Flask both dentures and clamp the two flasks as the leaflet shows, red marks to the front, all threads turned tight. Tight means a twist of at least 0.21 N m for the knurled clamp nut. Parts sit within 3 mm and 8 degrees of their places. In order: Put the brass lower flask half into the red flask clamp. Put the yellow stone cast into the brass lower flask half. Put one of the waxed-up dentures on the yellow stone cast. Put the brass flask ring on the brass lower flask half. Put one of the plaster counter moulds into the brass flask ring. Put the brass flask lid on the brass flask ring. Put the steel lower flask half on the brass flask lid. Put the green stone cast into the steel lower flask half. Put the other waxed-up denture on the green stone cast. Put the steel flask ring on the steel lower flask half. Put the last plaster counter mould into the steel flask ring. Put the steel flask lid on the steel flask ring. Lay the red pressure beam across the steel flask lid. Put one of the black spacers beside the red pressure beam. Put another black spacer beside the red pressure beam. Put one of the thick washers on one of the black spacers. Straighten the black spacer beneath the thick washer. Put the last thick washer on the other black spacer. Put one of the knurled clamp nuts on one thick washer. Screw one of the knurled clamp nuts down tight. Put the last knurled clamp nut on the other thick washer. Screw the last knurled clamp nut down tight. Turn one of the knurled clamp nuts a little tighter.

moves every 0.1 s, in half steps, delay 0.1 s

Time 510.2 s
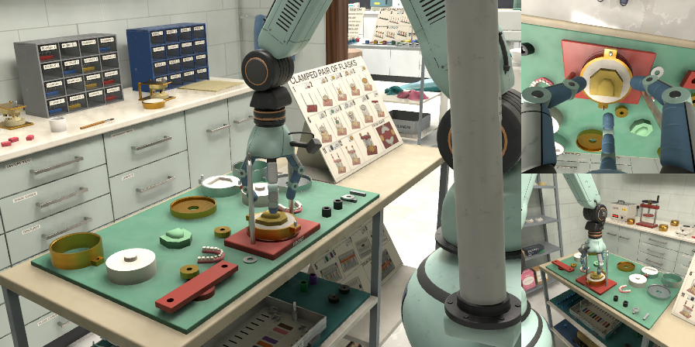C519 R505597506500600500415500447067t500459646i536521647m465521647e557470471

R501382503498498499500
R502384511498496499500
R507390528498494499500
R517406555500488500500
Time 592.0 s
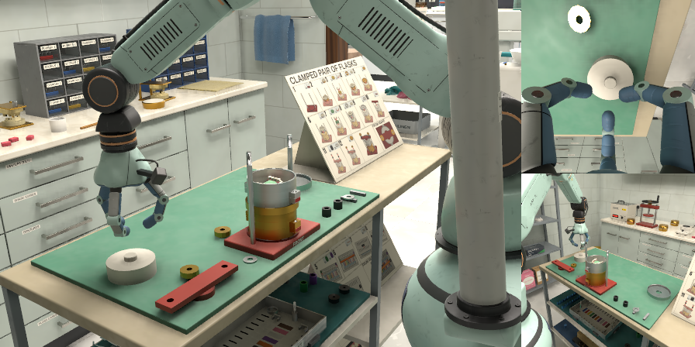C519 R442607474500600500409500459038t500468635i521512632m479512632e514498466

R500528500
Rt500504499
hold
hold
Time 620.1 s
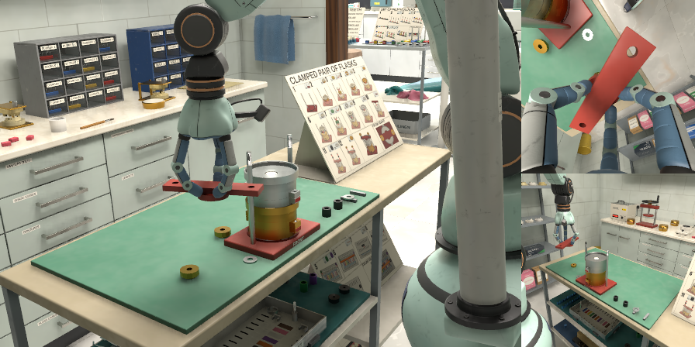C519 R482578467499600500465499406036t500468646i515515644m482515644e556469461

R515450535501566498500
R518456538501566498500
R522466541500566500500
R525470545502566501500
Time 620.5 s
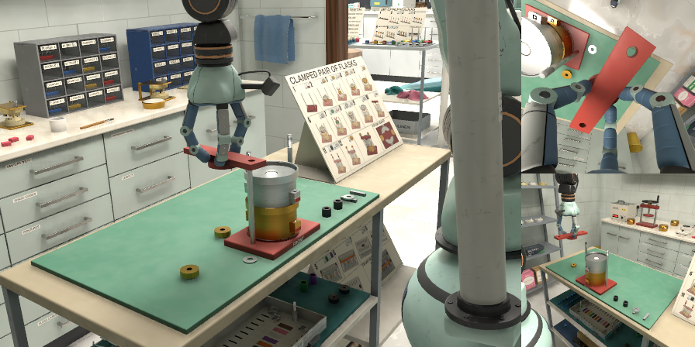C519 R485568475500600500424500435036t500468646i515515644m482515644e563467461

R527478550501566498500
R528484554500566500500
R528492559500566500500
R532496560501566498500
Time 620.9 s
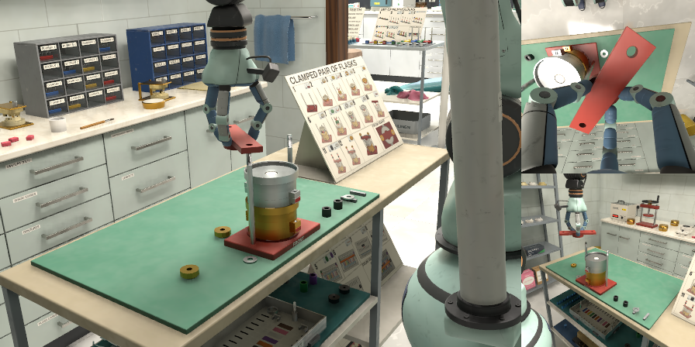C519 R491565486499600500402499479036t500468646i515515644m482515644e567466462

R533500562501566498500
R533502562503564499500
R534504565503566499500
R533504564500564500500
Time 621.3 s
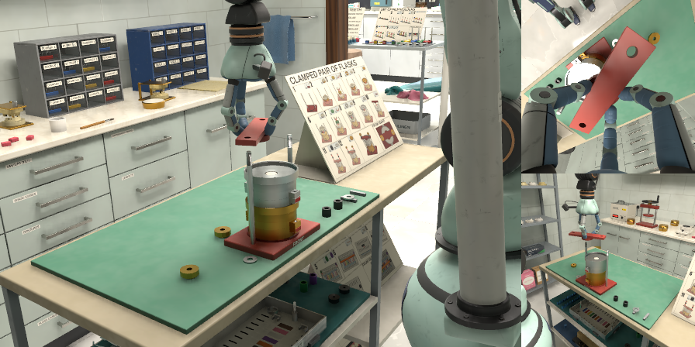C519 R498566500500600500404500529036t500468646i515515644m482515644e568466463

R525512549500550500500
R515522529503530499500
R506520513503514499500
R501508503
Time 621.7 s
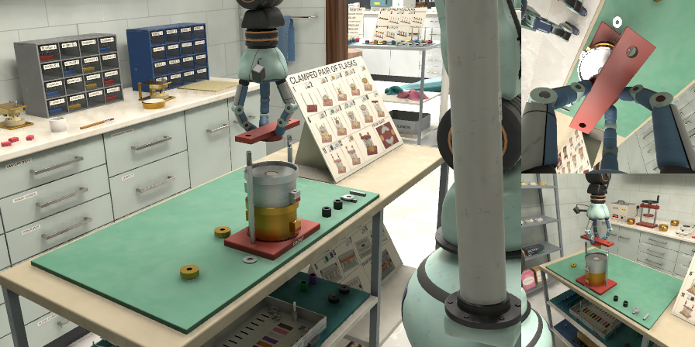C519 R503570509500600500418500558036t500468646i515515644m482515644e566467465

hold
hold
R501500496499498497500
R500504494497496497500
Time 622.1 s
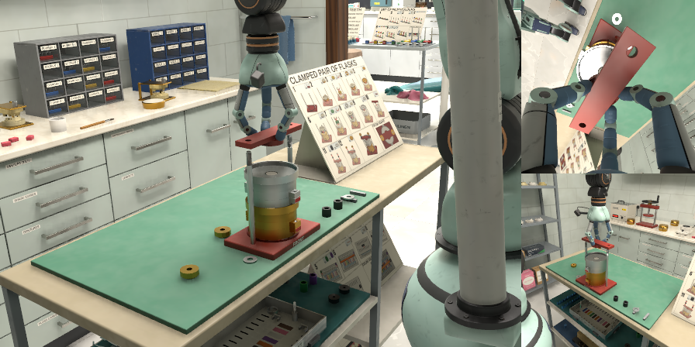C519 R503571509500600501419500558036t500468646i515515644m482515644e566467465

R499502496497498497500
hold
hold
hold
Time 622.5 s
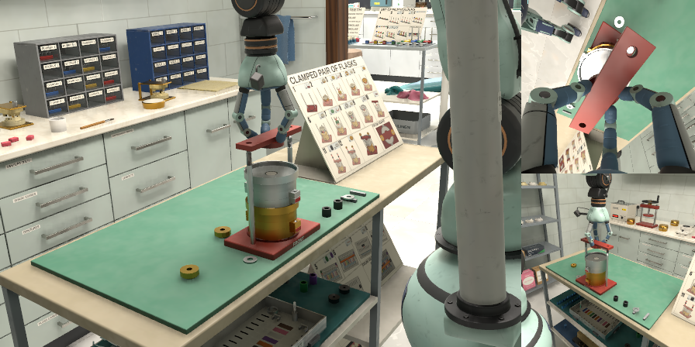C519 R503572508502600499418502557036t500468646i515515644m482515644e565467466

R500500500
R500502500498500499500
R501506498
R500506500
R500508500
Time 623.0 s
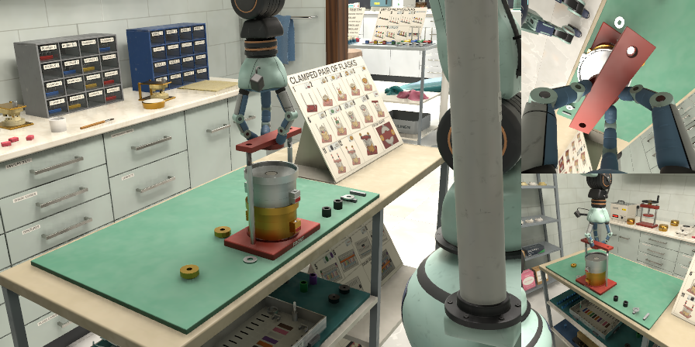C519 R503573508502600498418503557036t500468646i515515644m482515644e564467467

R500508500
R501506498
R501506498
R500506500
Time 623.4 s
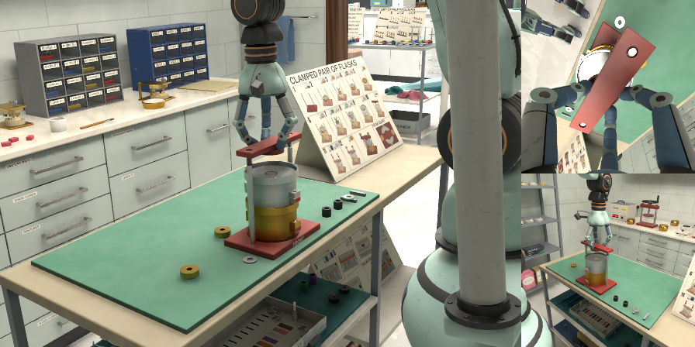C519 R503575508502600498418503557036t500468646i515515644m482515644e563468467

R500508500
R500508500
R500508500
R502506501
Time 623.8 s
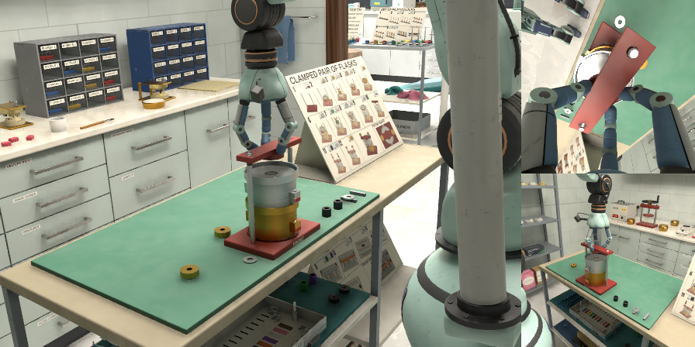C519 R503578508502600498418503557036t500468646i515515644m482515644e562468468

R502506501
R501508498
R501508498
R500506500
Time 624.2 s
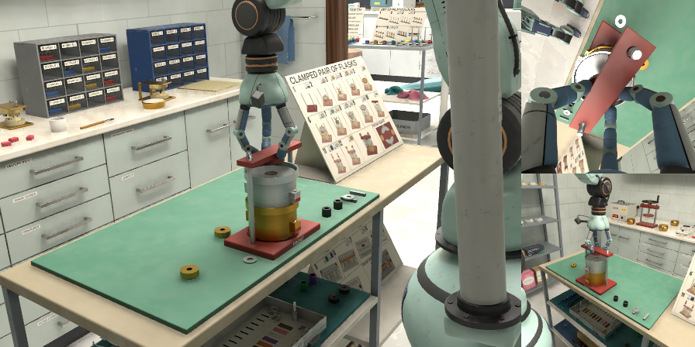C519 R503580508502600498418503557036t500468646i515515644m482515644e561469469

R500508500
R500510500
R500492500
hold
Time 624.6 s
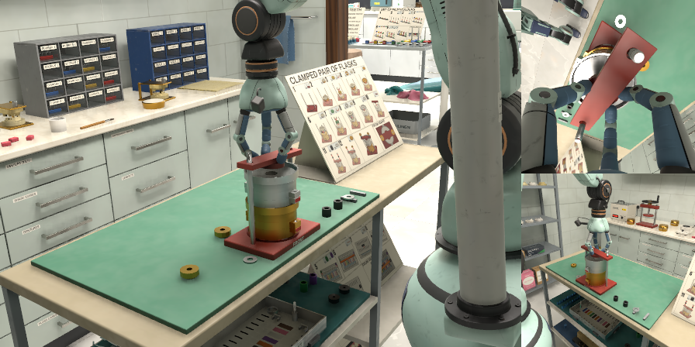C519 R503582508502600498418503557036t500468646i515515644m482515644e560469469

hold
hold
hold
hold
R500496500503500499500
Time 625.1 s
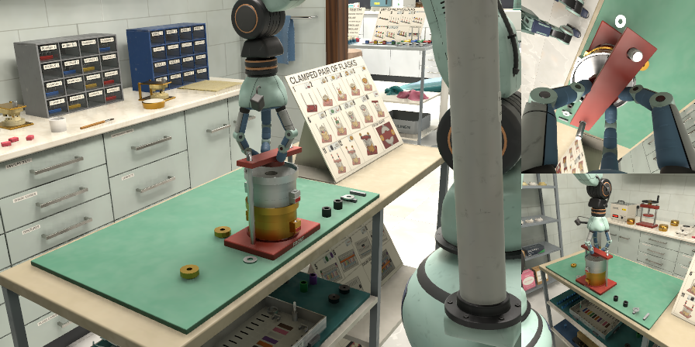C519 R503581508502600498418503557036t500468646i515515644m482515644e561469469

R500496500505500498500
R501496498508500496500
R501494498508500496500
R499496497507500498500
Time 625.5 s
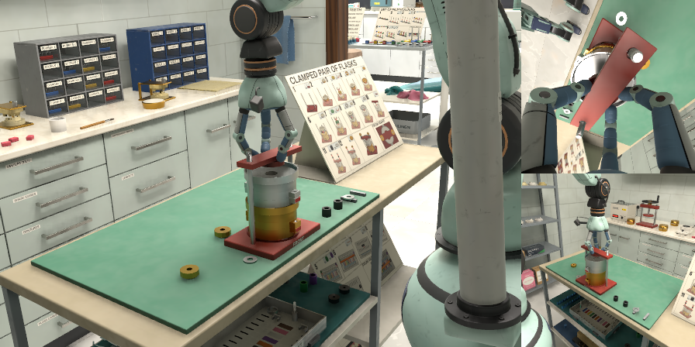C519 R503581508504600502418502557036t500468646i515515644m482515644e561469468

R499502497
R500506500501500498500
R502508501
R500506500
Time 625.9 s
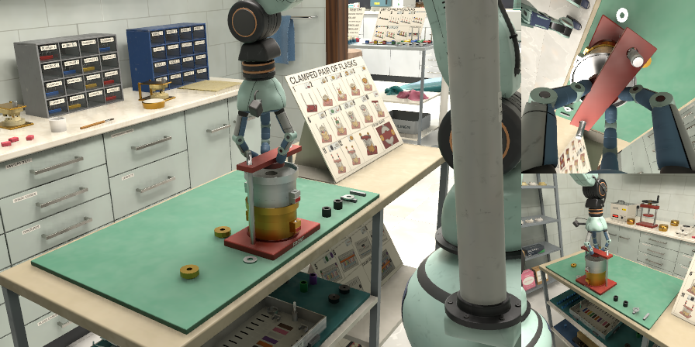C519 R503582508505600505418501557036t500468646i515515644m482515644e560469468

R500506500
R500508500
R503508499
R503506499
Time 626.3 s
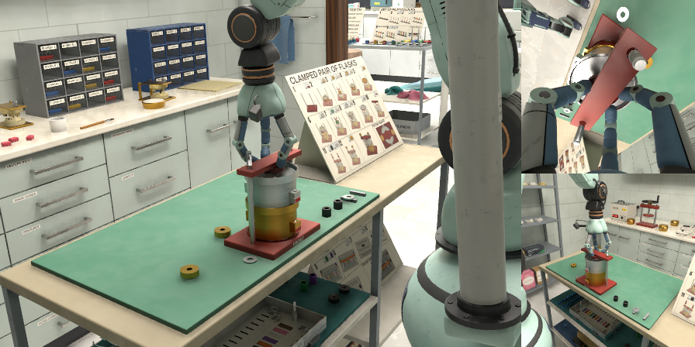C519 R503584508505600505418501557036t500468646i515515644m482515644e559469469

R500506500
R500506500
hold
R500496500
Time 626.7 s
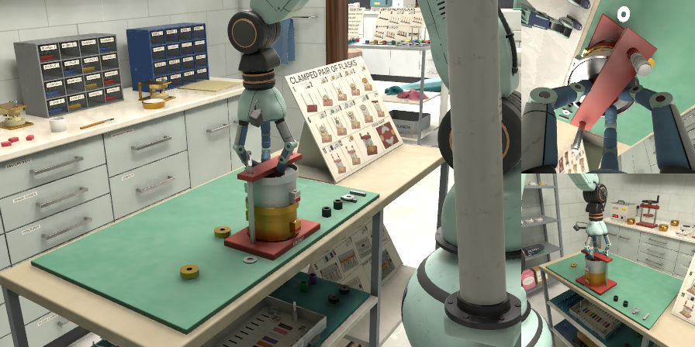C519 R503586508505600504418502557036t500468646i515515644m482515644e558470469

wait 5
R500500500t500526489i478483484m522484485
Rt500515495i490491494m510490494
Rt500502500i508501501m494500501
Rt500495501i516505503m487504503
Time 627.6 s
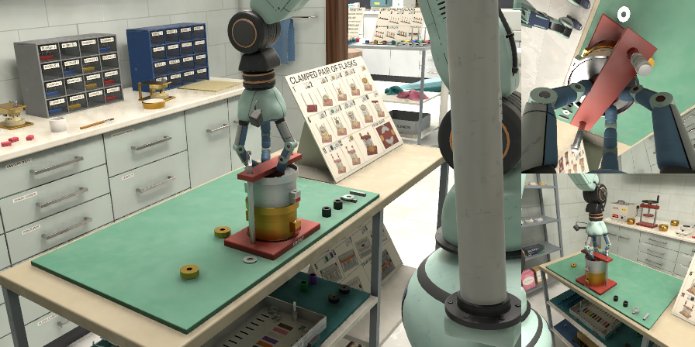C519 R503586508505600504418502557036t500468646i515515644m482516644e558470469

Ri518506503m484505503
Rt500495501i517505502m485504502
Rt500496500i507500500m494501500
Rt500496500i502499500m499499499
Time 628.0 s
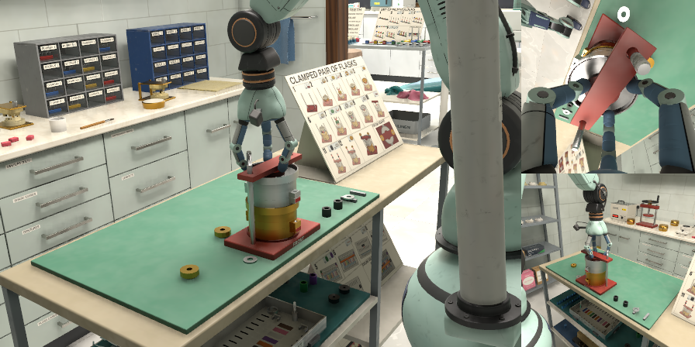C519 R503585508505600505418502557059t500464647i531520646m467520647e558470469

R500492500t500497500i501499500
R500472500499500502500t500499501i501499501m502499500
R507446505499500504500t500501500i500499500m501500500
R519424513497500503500t500502500
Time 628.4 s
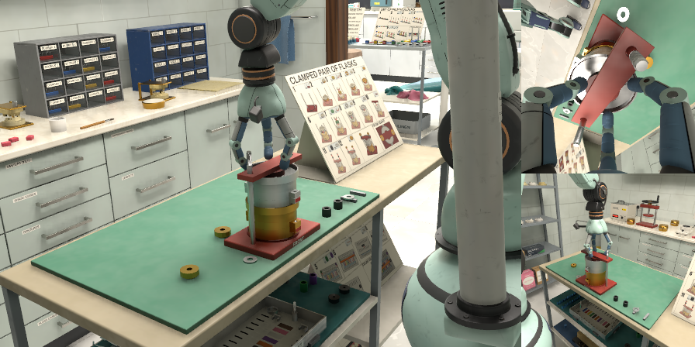C519 R503581508504600504418501557061t500460647i533519647m467519646e562468467

R537420528t500502500i499500500
R560434546497502501500
R576458561497502501500t500501500
R584480568497500501500
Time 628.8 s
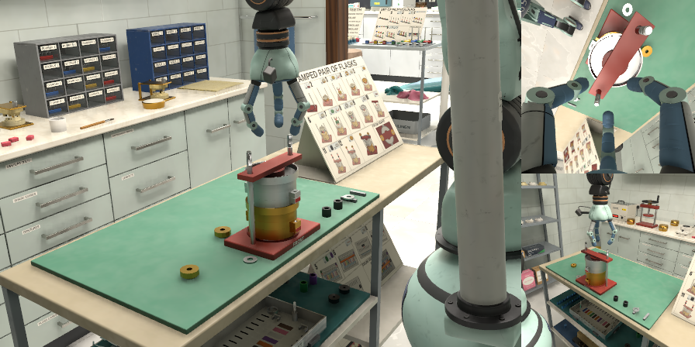C519 R513566516502600502418500558059t500463647i532518647m468519646e571466463

R586504570
R581534564500502500500
R564564552499502502500
R539590533
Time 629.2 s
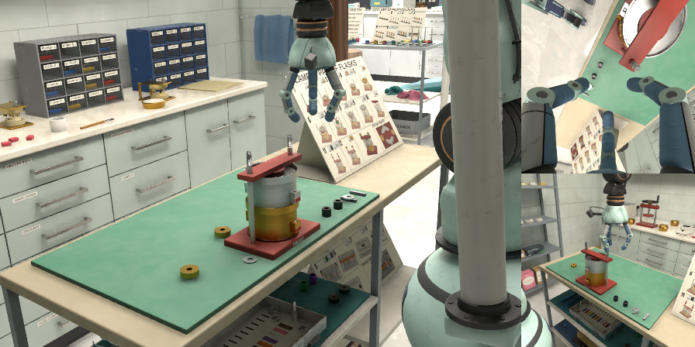C519 R530569529500600500419499558058t500463647i532518647m468519646e571466466

R520610515
R507616505501500498500
R502612501
R500606500
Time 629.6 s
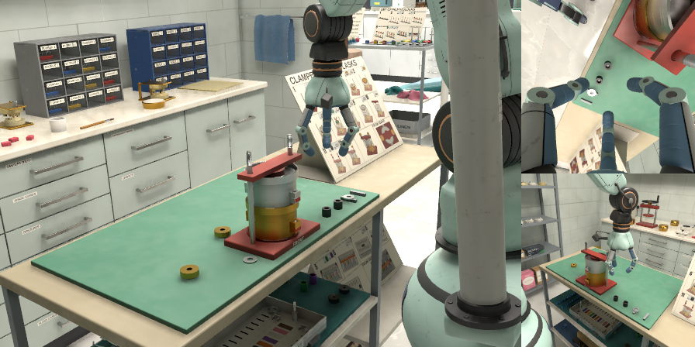C519 R534592533500600500419500558058t500463647i532518647m468519646e563471479

R500590500
R501568498
R499540497
hold
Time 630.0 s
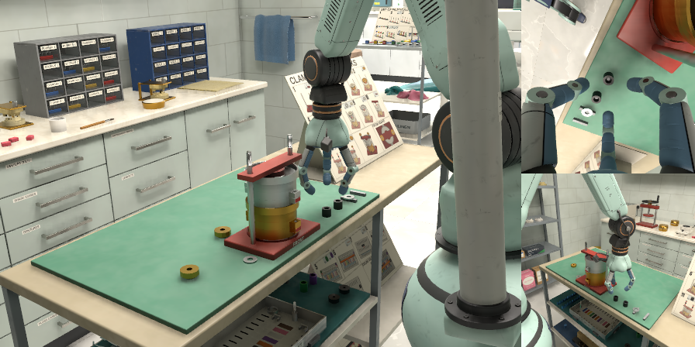C519 R534609533500600500419500558058t500463647i532518647m468519646e557476489

R500504500
hold
R500500500
R500508500t500511500i491495500m509495500
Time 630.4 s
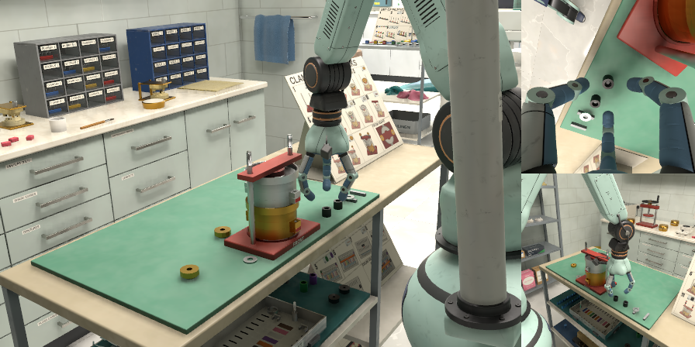C519 R534611533500600500419500558058t500463647i532518647m468519646e557476489

R500530500t500512500i490494500m510494500
R500544500t500511500i490494500m510494500
R500544500t500507498i491495497m508495497
R500532500t500502500i497499500m503498500
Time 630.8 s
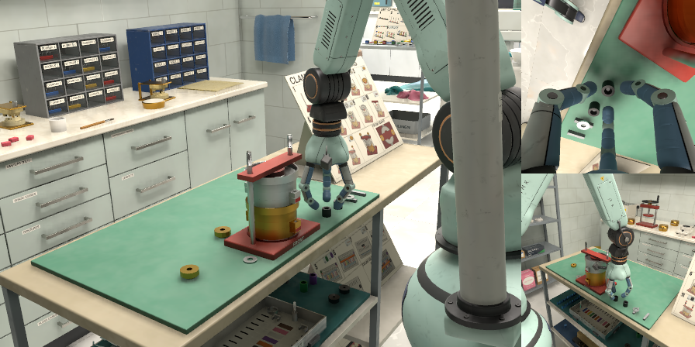C519 R534618533500600500419500558033t500476646i521512646m479512646e554480494

R500516500t500507498i492495497m508495497
Rt500499500i501501501m499500501
Rt500498501
R500500500
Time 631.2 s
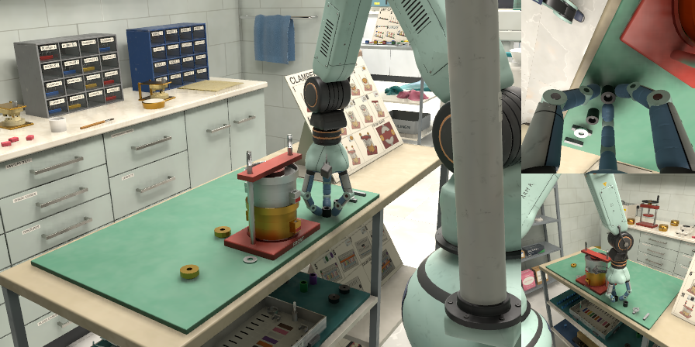C519 R534620533500600500419500558028t500477646i519511646m481511645e553481496

Rt500510501i492495501m507496501
Rt500512500m509495501
Rt500512499i490494500m510495500
Rt500503500i497498500m505497500
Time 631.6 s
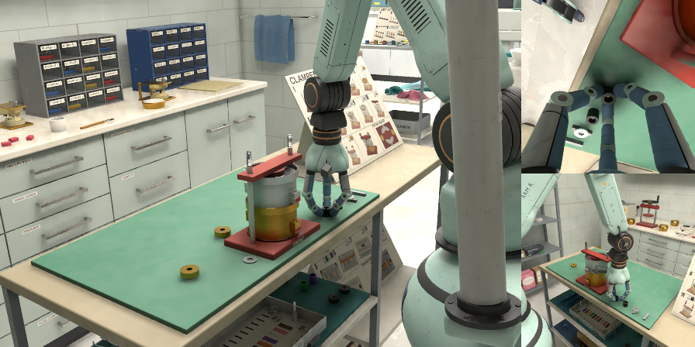C519 R534620533500600500419500558016t500485648i514508648m486508648e553481496

Rt500504498i495497497m504498497
Rt500507496i491494494m508496495
Rt500511494i487492492m512494492
Rt500510495m511494494
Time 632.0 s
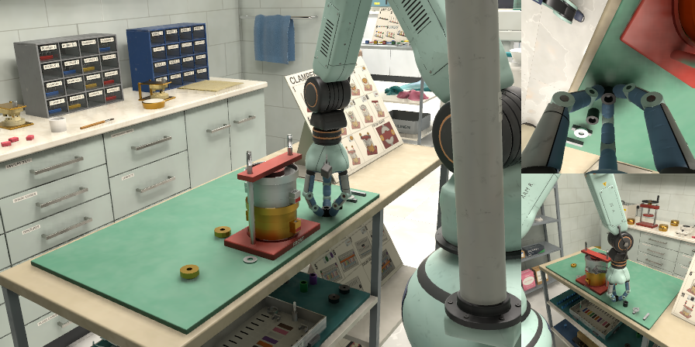C519 R534620533500600500419500558014t500486647i513508647m487508647e553481496

R500490500i488493493
R500470500
R500444500
R500418500
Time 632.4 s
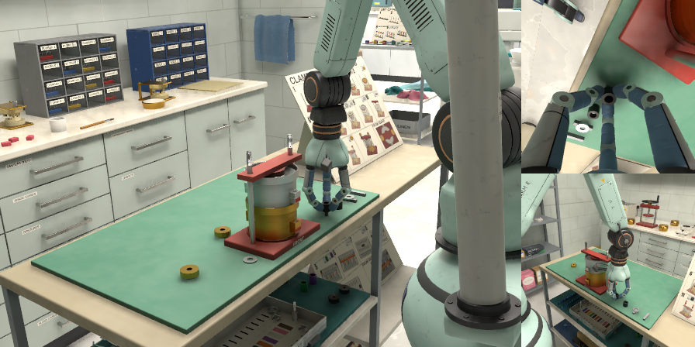C519 R534614533500600500419500558014t500486647i513508647m487508646e556478491

R499402497
R496394494498500499500
R491390490
R484392486
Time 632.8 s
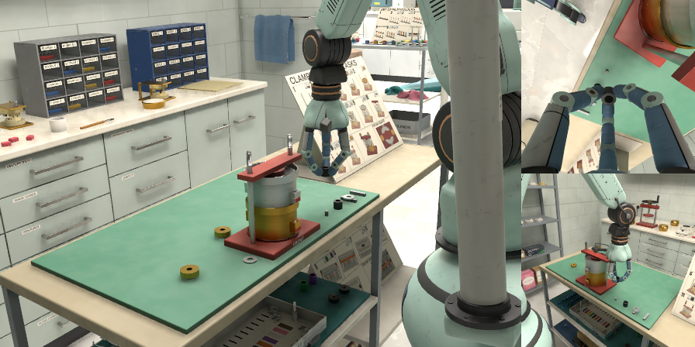C519 R533592531500600500419500558014t500486647i513508647m487508646e565469476

R478392478
R470396470
R459404460
R448418450
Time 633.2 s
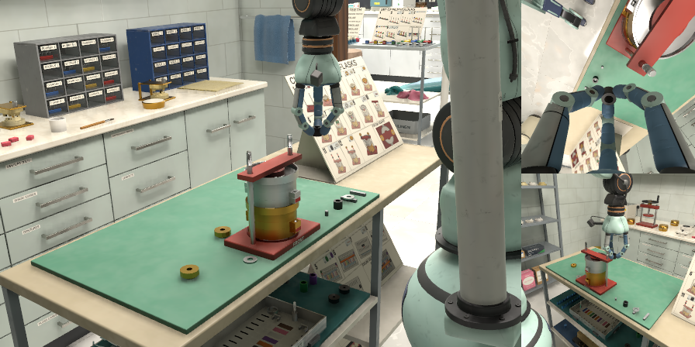C519 R527569525500600500419500558014t500486647i513508647m487508646e572465463

R438438440
R428464428
R421488422
R421508422
